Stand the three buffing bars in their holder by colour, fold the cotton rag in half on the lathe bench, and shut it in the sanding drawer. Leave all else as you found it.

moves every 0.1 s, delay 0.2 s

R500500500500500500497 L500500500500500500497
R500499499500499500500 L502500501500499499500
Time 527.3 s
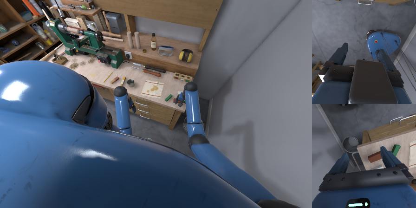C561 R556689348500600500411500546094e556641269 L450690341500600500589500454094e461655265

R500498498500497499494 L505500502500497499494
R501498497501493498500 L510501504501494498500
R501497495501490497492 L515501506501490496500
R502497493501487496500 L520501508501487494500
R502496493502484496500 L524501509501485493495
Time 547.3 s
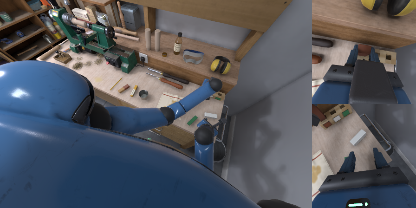C561 R586659301554571545564500423054e557653202 L601658378532571563590499456035e514630301

L500505500
L500505500
L499505500
L499505499
L500505500
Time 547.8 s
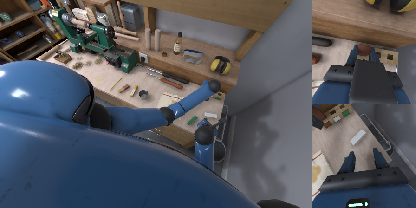C561 R586660301554571545564500423054e557653202 L601661378532571563590500456035e514630301

L500505500
L500504500
L499504499
hold
hold
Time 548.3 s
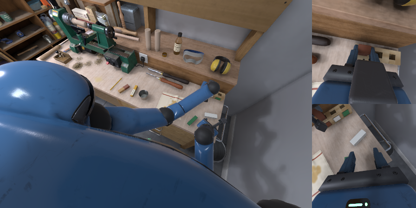C561 R586660301554571545564500423054e557653202 L601664378532571563590500456035e514631301

L500500500500500501515
hold
hold
hold
hold
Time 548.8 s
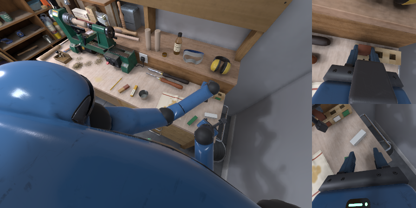C561 R586660301554571545564500423054e557653202 L601664378531571563590500456045e514631301

hold
hold
L499496498
L497491495
L495485491
L492479488500499499506
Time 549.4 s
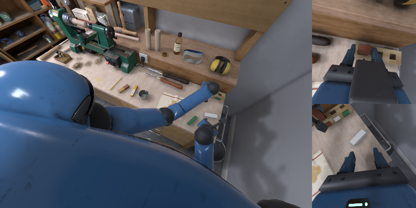C561 R586660301554571545564500423054e557653202 L600662377531571563590500455050e513631300

R495500502 L485477488499498499500
R490502504 L477478490497497498509
R481504509 L466484497495496496500
R472505514 L458491504494494494500
R465507518 L452497508492493494500
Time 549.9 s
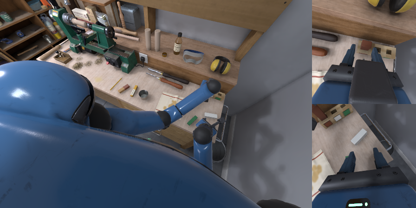C561 R583660302554571545564500423054e558654205 L592652372531572562591496458059e507637298

R463507519 L449500510492493494500
R469506515 L452501510493493494500
R478504511 L459501508493494494500
R488502506 L471500505495495496500
R495501502 L481500504497497498500
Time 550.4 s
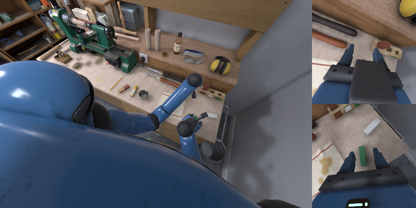C561 R566664311555571545564500423054e558655216 L567651376533576556594480471059e492644298

L490500502498498499500
hold
hold
R500505499
R501511498500499499500
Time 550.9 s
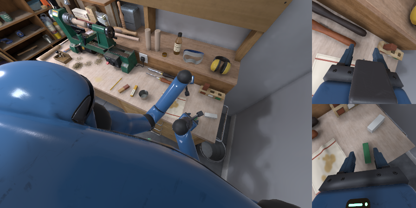C561 R563664312554571545564500423054e557655217 L559651377533577554594476476059e490645298

R501518497
R501523497
R501524498
R501521499
R500515499
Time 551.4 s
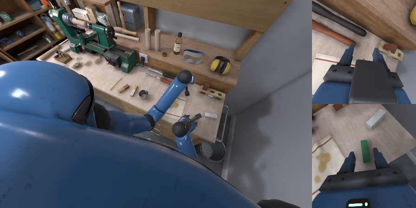C561 R564673311555570546564499424054e559654212 L559651377533577554594476476059e490645298

R500509500
R500504500
hold
hold
R500500500500500500460
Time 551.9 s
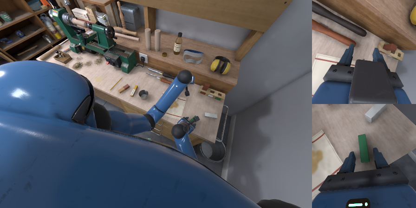C561 R564679311554570546565500424054e560654211 L559651377533577554594476476059e490645298

R500500500500500500460
R500500500500500500460
hold
hold
R500499499500500500460
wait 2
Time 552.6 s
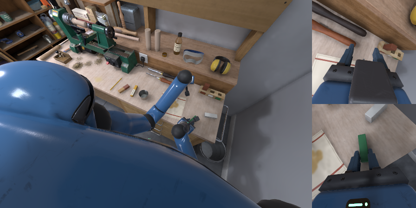C561 R564679311554570546564500424023e560654211 L559651377533577554594476476059e490645298

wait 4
R500494500 L501501498499499499500
R500488500 L502501496497497498500
R501482500501501501500 L503502492494495497500
R503476500502502502500 L505504489491493496500
R507475500503504503500 L507505487488491495500
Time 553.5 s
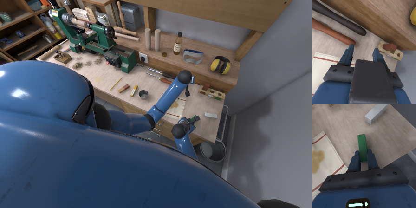C561 R564676310554571546564500424023e559654212 L560651376533578552594473480059e490645298

R511477499504507505500 L507505485487490495500
R515483499506510508500 L507505484487490494500
R518488499507512509500 L508505484486489494500
R518491500508512510500 L508505483486489494500
R518492501509512510500 L508505483487489494500
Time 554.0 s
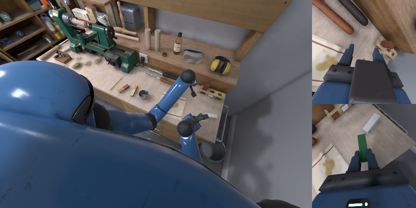C561 R571664310552573544551515415023e558655214 L564654368533586538592461508059e493644299

R518493501508513510500 L508505484487490494500
R518493502508513510500 L508505484486490494500
R517493503508513510500 L508505484486489494500
R517493504508513510500 L508505484486489494500
R516493504508513510500 L509504484487489494500
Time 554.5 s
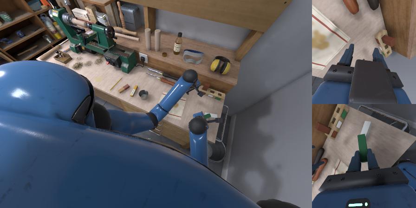C561 R580660311548576544528535410023e556655216 L568657359537590524583457534059e494643300

R516493504508513510500 L509504484487489494500
R516493505508513510500 L509504484486490494500
R515494505508513510500 L508504484486490494500
R515494506508512509500 L508504484487489494500
R515494507508512509500 L509504484487489494500
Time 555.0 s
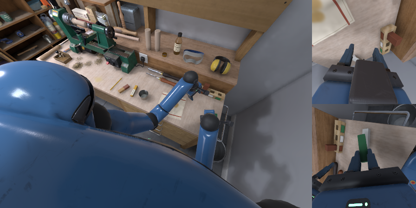C561 R590657314543578545493552415023e556655222 L574660350545589507567462564059e494643299

R514494507509513510500 L509503484487490493500
R514495507508513510500 L509503485486490493500
R514495508508513510500 L509504485486489494500
R513495509508513510500 L509504485487489494500
R513495509508513510500 L509503485487489494500
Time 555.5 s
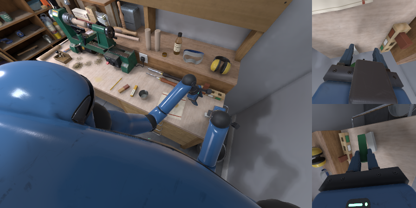C561 R597654318540579547466560427023e558655228 L578662342554584496549473583059e491645297

R513495510508513510500 L509502484486489494500
R512495511508513510500 L509503485487490494500
R512496511508513510500 L508503486488491494500
R512496511508512510500 L506502489490492495500
R511496511508512510500 L505501492493494496500
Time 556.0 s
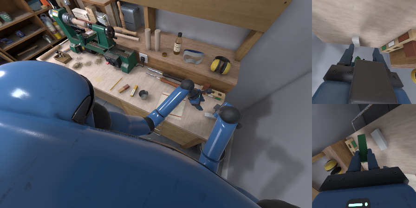C561 R604652323536579549438560449023e561654235 L583664334564576488529491595059e488648293

R511496512508513510500 L503501495495496498500
R511497513508513510500 L502500497497498499500
R511496514508513510500
R510496514508512510500 L500500500
R510497514508512510500
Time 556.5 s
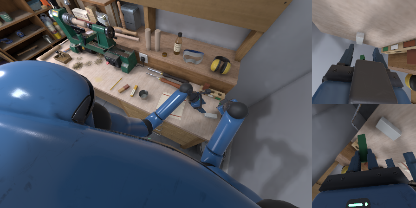C561 R611650331533578553416550479023e565652241 L585664330569571485520500598059e486648291

R510497515509513510500
R509497516509513510500
R509498516508513510500
R509497516508513510500
R508497516508512510500
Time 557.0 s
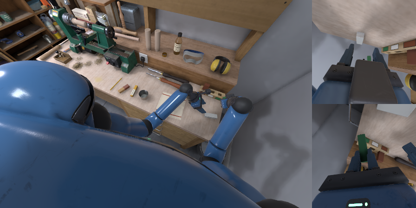C561 R616649339532576557407536505023e569650247 L585664330569571486520500598059e486649291

R508498518508512510500
R508499519508512510500
R507499519508512510500
R507501520508511510500
R508505522506509508500
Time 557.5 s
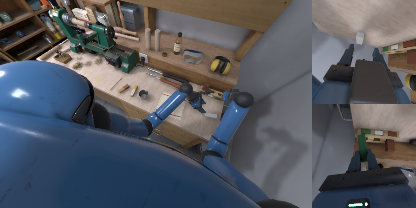C561 R621648349531573561406514531023e572647253 L585664330569571486520500598059e486649291

R509509522504507505500
R509511521503504503500
R508511518
R506509513
R504506508
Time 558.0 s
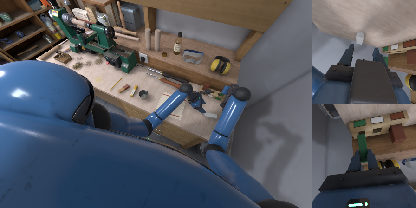C561 R626653361531571563410500544023e575644259 L585664330569571486520500598059e486649291

R502502503
hold
hold
hold
R500500500
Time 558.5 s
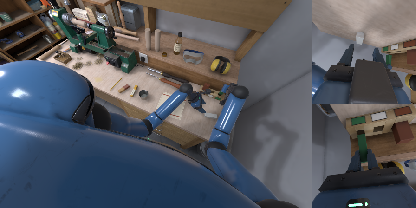C561 R627655364531571563410500544023e576643260 L585664330569571486520500598059e486649291

R500502500
R500504499500501500500
R500505498
R500505499
R500505500
R500505500
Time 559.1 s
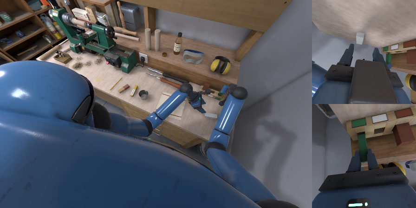C561 R628657364532571563411500545023e575644260 L585664330569571486520500598059e486649291

R500505500
R500505500
R500505500
R499505499
R499505499
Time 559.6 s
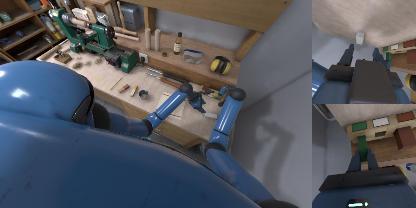C561 R628660364532571563410500545023e575644259 L585664330569571486520500598059e486649291

R500505500
R500505500
R500505500
R500505500
R500505499
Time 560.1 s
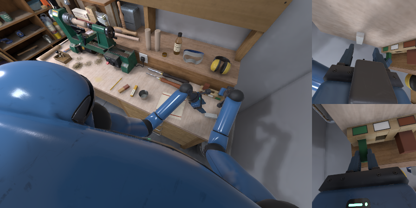C561 R628663364532571563410500545023e575645258 L585664330569571486520500598059e486649291

R500505499
hold
hold
R499501500500500500515
hold
hold
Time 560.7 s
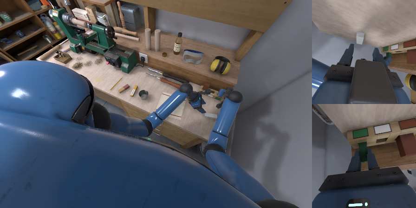C561 R628665364532571563411500545023e574645258 L585664330569571486520500598059e486649291

R500501500
hold
hold
hold
R499496498
R497491495
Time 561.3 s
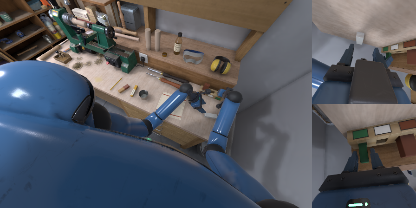C561 R628666364532571563410500545038e574645257 L585664330569571486520500598059e486649291

R496485491
R496480489
R501479486498499500500 L502500498
R507480484496497499500 L506500495
R518485484495495497500 L513499492
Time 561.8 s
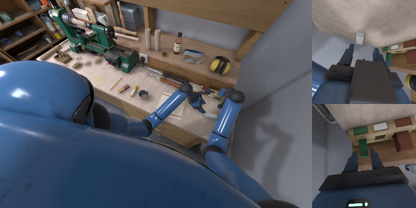C561 R626658359532571563410500544038e574646256 L586664330569571486520500598059e486648291

R528492485493493496500 L518499489
R538497486491491495500 L520500487
R544502486490490494503 L519500488
R545504487490490494500 L514500491
R544503487490490495500 L508500495
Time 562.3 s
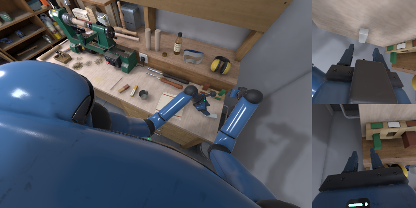C561 R641653351529577557406512532038e584642259 L594664325569571486520500598059e491647291

R538502488491491495500 L503499498
R531502491493493495500 L501499499
R522501494495496497500
R515500495497497498500
R507500497
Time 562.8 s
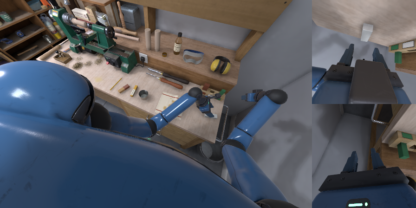C561 R661655345527583549404524513041e595635262 L597664323569571486520500598059e492647290

R502499499499500499500
hold
hold
L499505500
L499512500
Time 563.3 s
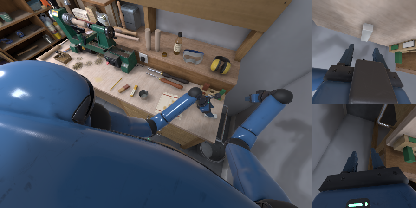C561 R664655344528584547404526510041e596634262 L597664323569571486520500598059e492647290

L499519501
L499523501
L499523500
L500521500
L500515500
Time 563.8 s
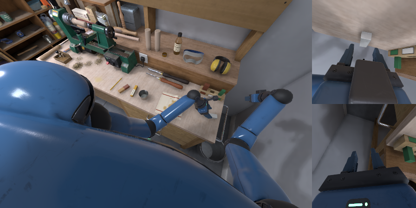C561 R664655344528584547404526510041e596634262 L597673323569571485520500598059e490648289

L500509500
L500504500
hold
hold
L500499500501500499460
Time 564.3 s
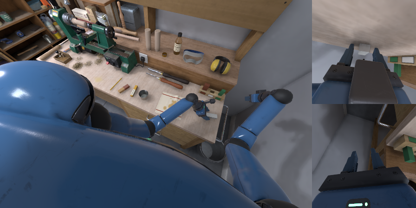C561 R664655344528584547404526510041e596634262 L597679323569571485520500598059e490648289

L500499500500500499460
L499500499500500500460
hold
L500500500
L500500500500500500460
